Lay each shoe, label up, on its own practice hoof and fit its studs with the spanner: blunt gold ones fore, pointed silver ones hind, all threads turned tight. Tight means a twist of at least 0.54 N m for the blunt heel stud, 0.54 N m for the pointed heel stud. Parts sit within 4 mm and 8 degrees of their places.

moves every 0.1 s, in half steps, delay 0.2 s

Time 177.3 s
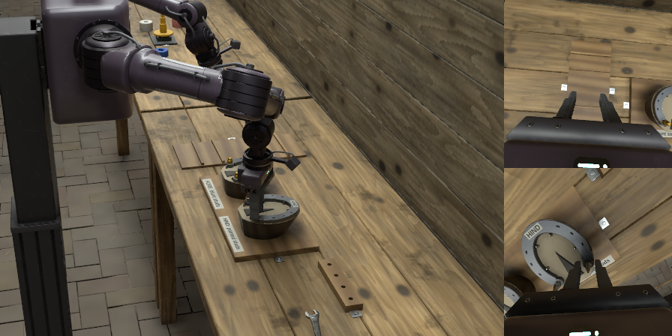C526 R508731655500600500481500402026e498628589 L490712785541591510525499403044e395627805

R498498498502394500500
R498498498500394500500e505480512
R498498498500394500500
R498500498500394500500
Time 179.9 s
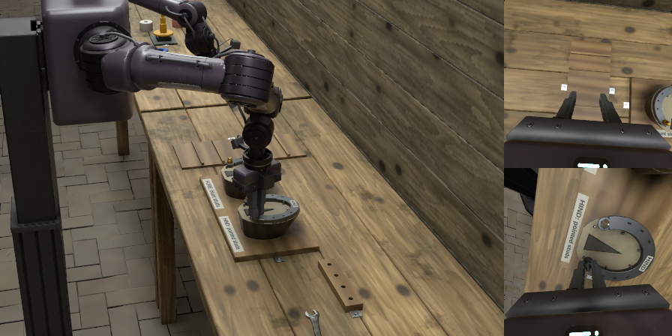C526 R507732655500600500584501555012e500622592 L490712785541591510525499403044e395628805

R498500498502608500500e497514492
R498498498500608500500
R498498498500608500500
R500498498500610500500
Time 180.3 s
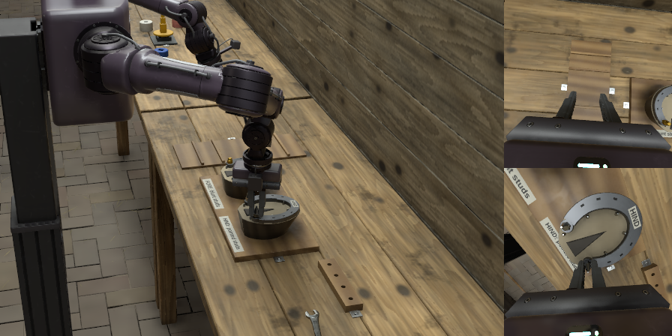C526 R507732655500600500597500476012e499627590 L490713785541591510525499403044e395628805

R500500498500610500500
R498500498500608500500
R498498498500608500500e498510500
R498498498500608500500
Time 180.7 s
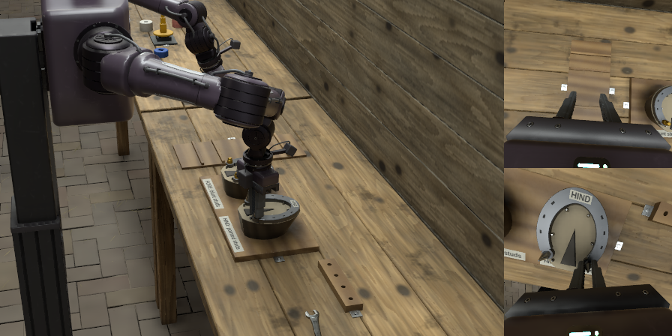C526 R508732655500600500547500412012e498631588 L490712785541591510525499403044e395628805

R498500498500608500500
R498500496500610500500
R498498496500608500500
R498498498500608500500
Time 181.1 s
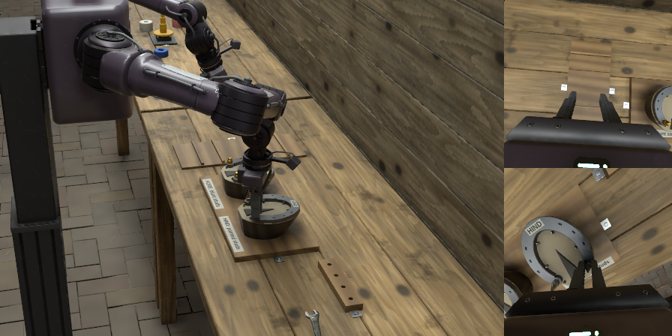C526 R508732655500600500467500406012e497634587 L490713785541591510525499403044e395627805

R498500498500608500500e502500504
R498498498500584500500e507486510
R498498498500540500500
hold
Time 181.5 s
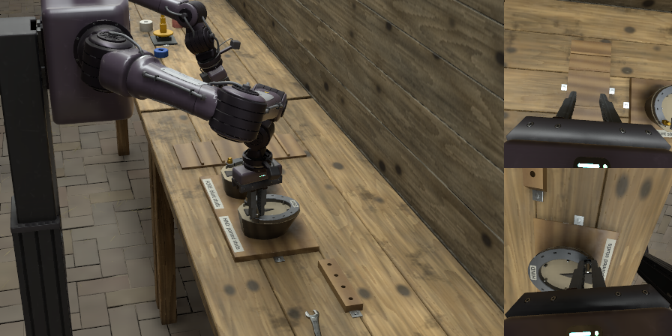C526 R508732655500600500409500458012e496637586 L490712784541591510525499403044e395627805

R500498498500502500500
hold
hold
R500498496500500500522
hold
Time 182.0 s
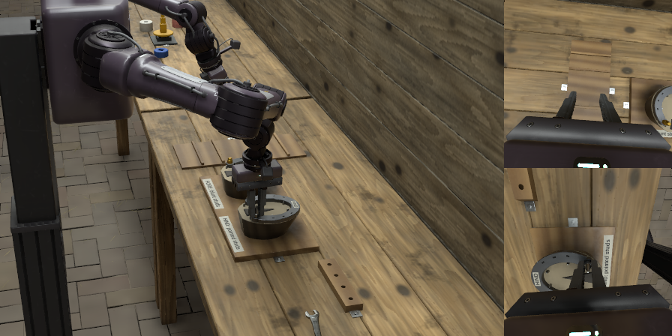C526 R507732655500600500406500467012e496636587 L490712785541591510525499403044e395627805

hold
hold
hold
hold
R498492500500496500500
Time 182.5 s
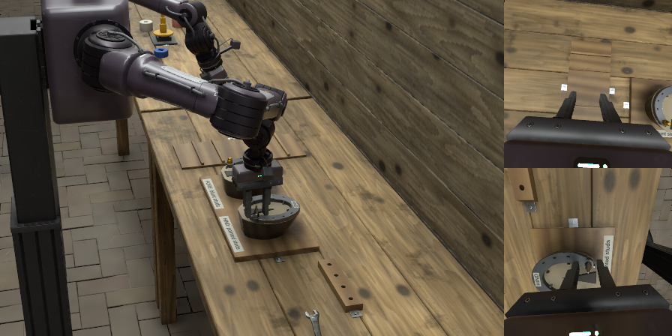C526 R508732654500600500405500467034e496636587 L490712785541591510525499403044e395627805

R498480500500488500500
R498468498500484500500e504476502
R498460496500482500500e504466500
R499456492500480498500e502456496
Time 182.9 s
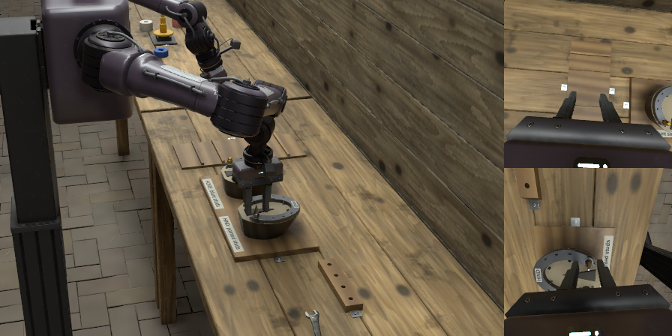C526 R508729655500600500408500462034e496635587 L490713785541591510525499403044e395627805

R503460484500476498500e500454494
R508474471498472500500e493466484
R513488461498468500500e489480481
R515498457498464500500
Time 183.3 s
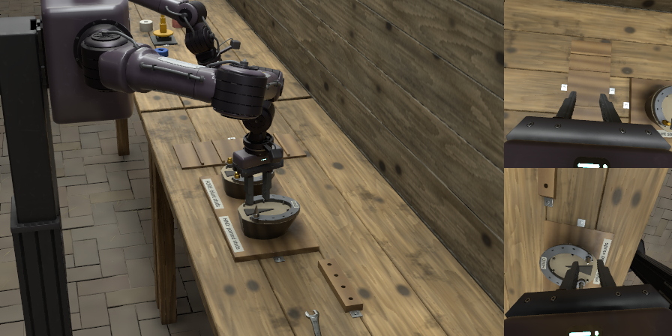C526 R508720652501600500415501447034e496625585 L490713785541591510525499403044e395627805

R515502457500464500500
R515504455500464498500
R515504455500464498500
R515504457500464498500
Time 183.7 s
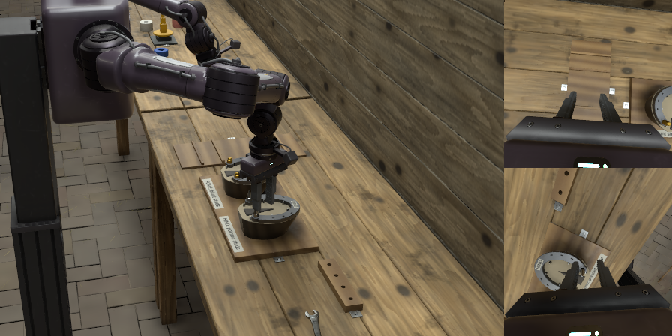C526 R512720643501600499433500426034e493623579 L490712785541591510525499403044e395627805

R515504457498464498500
R515504457498464498500
R515504457500464498500
R515504457500464498500
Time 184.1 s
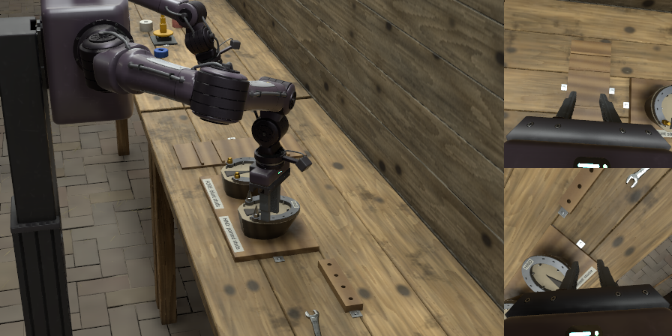C526 R516721634502600498456500410034e488622573 L490712784541591510525499403044e395627805

R515504457500464498500
R515504457500464500500
R515504459500464500500
R515502459500462498500
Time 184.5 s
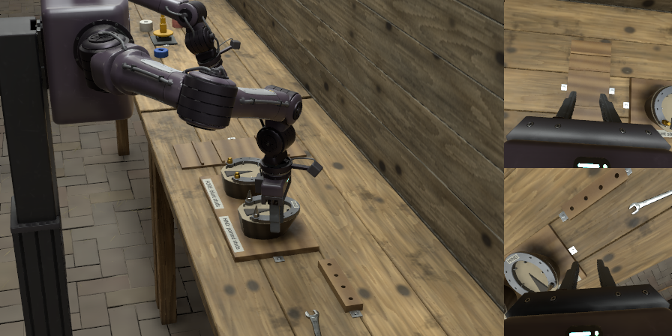C526 R519722624504600499482500402034e483623567 L490712784541591510525499403044e395627805

R515502457500462498500
R515504459500464498500
R515504459500464498500
R513504459500464498500
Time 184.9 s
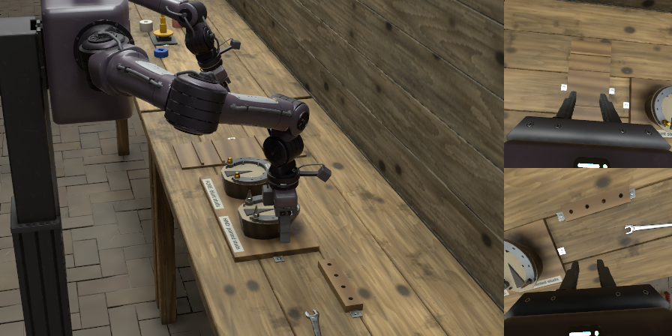C526 R523723616504600500507500400034e478623563 L490712784541591510525499403044e395627805

R515504459502464498500
R515506459502464498500
R515508459500464498500
R513508459500464498500
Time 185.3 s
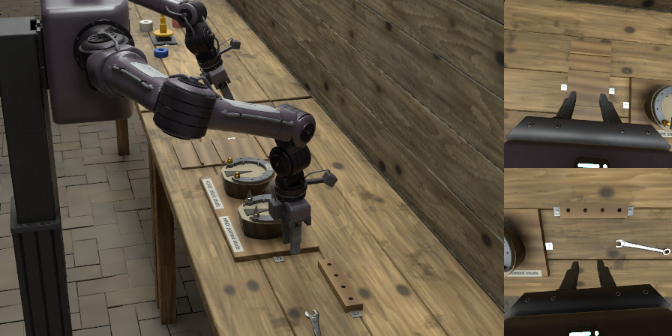C526 R527724606505600503537500407034e474623560 L490712784541591510525499403044e395627805

R513508459500464498500
R513510459500464498500
R513512461502464498500
R513512461502464500500
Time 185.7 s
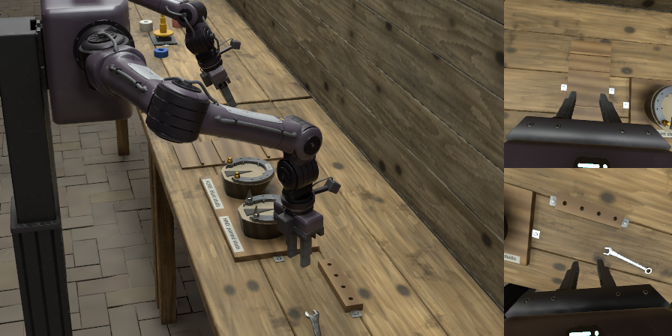C526 R530727597505600504561500421034e471624558 L490712784541591510525499403044e395627805

R513512461500464500500
R513514461500462498500
R513514461502462498500
R511514463502464498500
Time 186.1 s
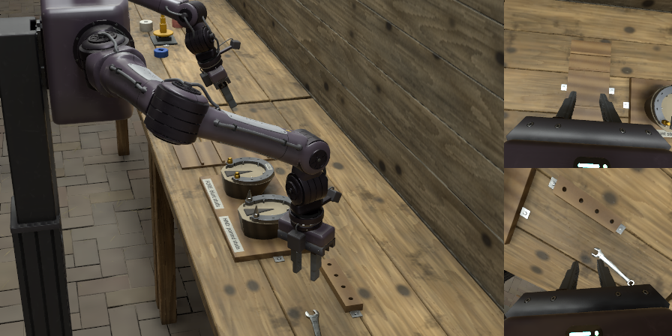C526 R534730588504600506581500441034e470625558 L490712784541591510525499403044e395627805

R511516463500464498500
R511518463500464500500
R513518463502464500500
R512520467502464500500
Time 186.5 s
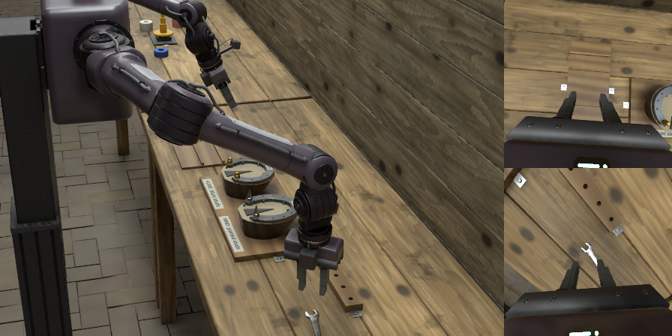C526 R537734580503600508594500466034e472625558 L490712784541591510525499403044e395627805

R510522471500464498500
R504522478500464498500
R501514488502464500500
R498506494502472500500
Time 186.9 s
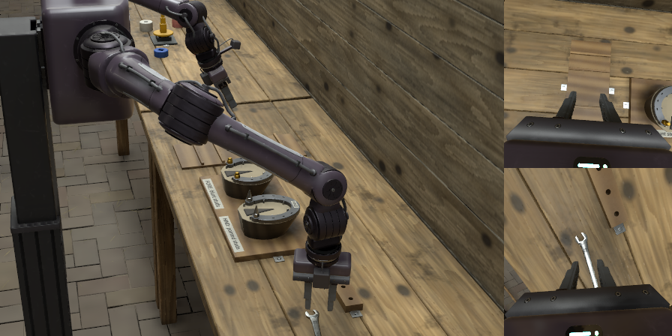C526 R539739573500600510600500493034e476626561 L491712784541591510525499403044e395627805

hold
hold
R498498502
hold
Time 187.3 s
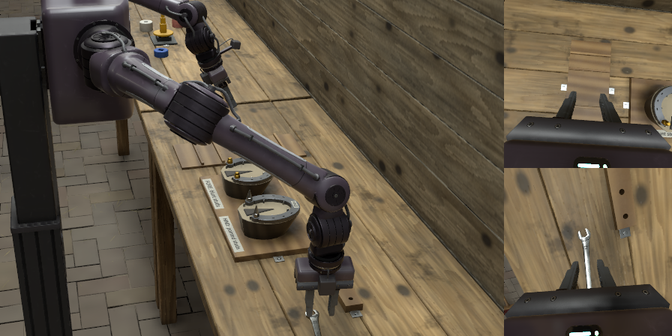C526 R540740571499599511600500509034e478627563 L490712784541591510525499403044e395627805

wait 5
R496498502
hold
hold
hold
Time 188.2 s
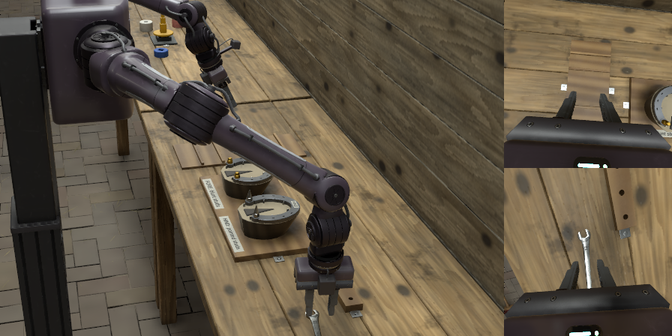C526 R539741572499599511600500509034e478627563 L490712784541591510525499403044e395627805

R496510500494500498500
R494524500490500499500
R494536500488500499500
R494544500488500499500
R494540500490498499500
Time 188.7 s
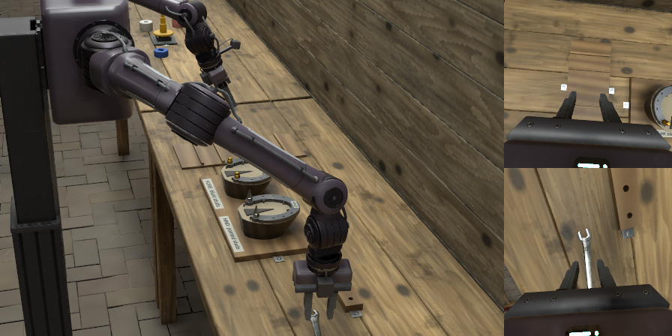C526 R539744572499600506600500509034e479628564 L490712784541591510525499403044e395627805

R496530500494500498500
R496518500
R498510500
hold
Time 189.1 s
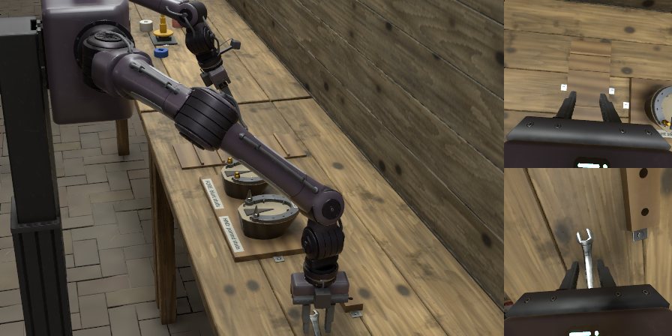C526 R538753572500600500600500509034e482631567 L491712784541591510525499403044e395627805

hold
hold
hold
hold
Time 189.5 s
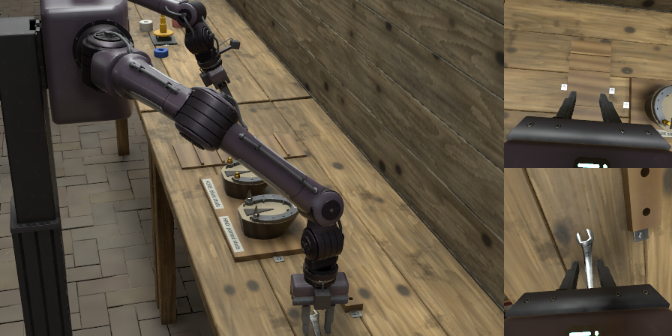C526 R538753572500600500600500509034e483632568 L490712784541590510525499403044e395627805

hold
hold
R498502498500500500466
hold
R498500498
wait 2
R496500500
hold
